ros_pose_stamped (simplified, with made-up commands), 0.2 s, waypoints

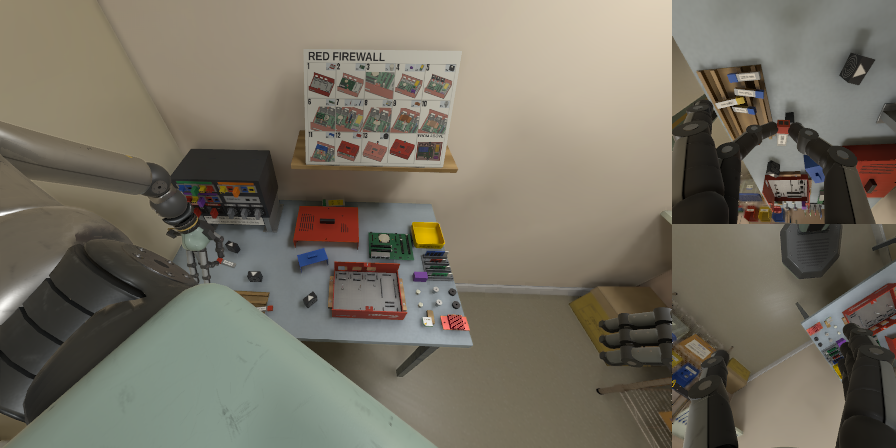R 384 -270 1329, 0 0 -100, 0 100 0, 126, tips 0 -75 145, 23 74 147, 0 74 147, -23 74 147. L 255 585 999, 4 -18 -98, 94 35 -3, 11, tips 0 14 145, 23 -84 143, 0 -14 146, -23 -90 139. Base. Camera 117 45 1656, 53 36 -76, 56 -83 0
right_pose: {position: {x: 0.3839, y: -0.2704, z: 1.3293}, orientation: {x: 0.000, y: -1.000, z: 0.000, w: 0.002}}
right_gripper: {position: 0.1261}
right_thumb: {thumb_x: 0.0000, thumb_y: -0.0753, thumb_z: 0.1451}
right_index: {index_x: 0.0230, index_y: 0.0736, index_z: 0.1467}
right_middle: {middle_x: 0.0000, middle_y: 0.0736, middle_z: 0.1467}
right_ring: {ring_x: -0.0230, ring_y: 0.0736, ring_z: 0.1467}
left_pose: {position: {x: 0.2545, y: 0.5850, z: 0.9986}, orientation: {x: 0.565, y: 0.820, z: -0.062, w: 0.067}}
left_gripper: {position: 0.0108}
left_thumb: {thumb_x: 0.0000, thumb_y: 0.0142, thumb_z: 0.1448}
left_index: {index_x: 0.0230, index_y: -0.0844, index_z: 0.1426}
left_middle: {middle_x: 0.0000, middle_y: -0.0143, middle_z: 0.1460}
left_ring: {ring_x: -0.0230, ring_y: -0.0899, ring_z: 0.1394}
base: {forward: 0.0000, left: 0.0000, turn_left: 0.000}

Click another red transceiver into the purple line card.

right_pose: {position: {x: 0.3835, y: -0.2703, z: 1.3292}, orientation: {x: 0.000, y: -1.000, z: 0.000, w: 0.002}}
left_pose: {position: {x: 0.2633, y: 0.6068, z: 1.0094}, orientation: {x: 0.432, y: 0.897, z: -0.033, w: 0.088}}
left_gripper: {position: 0.0000}
left_thumb: {thumb_x: 0.0000, thumb_y: 0.0084, thumb_z: 0.1429}
left_index: {index_x: 0.0230, index_y: -0.0843, index_z: 0.1427}
left_middle: {middle_x: 0.0000, middle_y: -0.0055, middle_z: 0.1429}
left_ring: {ring_x: -0.0230, ring_y: -0.0899, ring_z: 0.1395}
base: {forward: 0.0001, left: 0.0001, turn_left: 0.000}
